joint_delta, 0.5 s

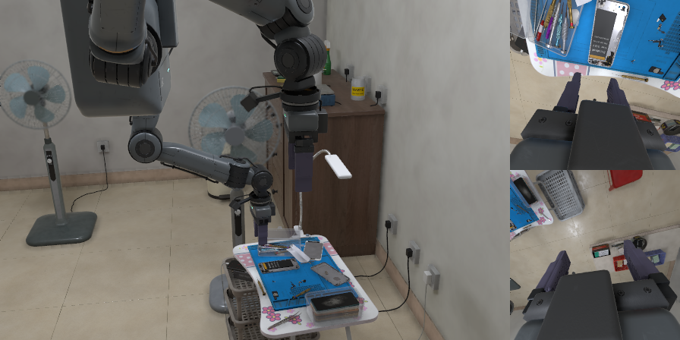R joints -11 129 7 128 -60 25 141, 361 -395 1105, 0 0 -100, 0 -100 0, 94. L joints -14 -3 5 87 8 -73 -3, 320 268 615, 0 1 -100, 17 -99 -1, 47. Torso joints 695. Base. Camera 244 -1306 1480, 4 93 -37, 100 -5 -2

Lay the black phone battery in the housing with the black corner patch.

L496499501507499495499500 B500500500
